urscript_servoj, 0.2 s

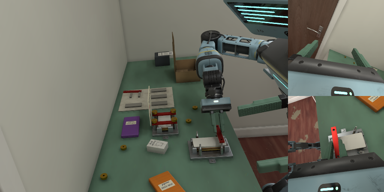R joints 128 42 -107 129 -88 36 -6, 384 -18 908, 0 67 -74, 100 0 0, 17. L joints 47 62 47 127 -108 83 31, 430 491 1230, 98 -5 -18, 0 -96 27, 110. Torso joints 370. Base. Camera 571 881 1506, 8 -90 -43, -99 -4 -11
servoj([2.2354, 0.7359, -1.8647, 2.2563, -1.5390, 0.6223, -0.1046]) # right
rq_move(216) # right
servoj([0.8234, 1.0908, 0.8263, 2.2240, -1.8787, 1.4539, 0.5345]) # left
rq_move(0) # left
set_torso([0.370])
set_base([0.000, 0.000, 0.0000])

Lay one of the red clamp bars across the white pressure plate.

servoj([2.2309, 0.7321, -1.8712, 2.2535, -1.5457, 0.6281, -0.1017]) # right
rq_move(227) # right
set_base([0.000, 0.000, -0.0001])
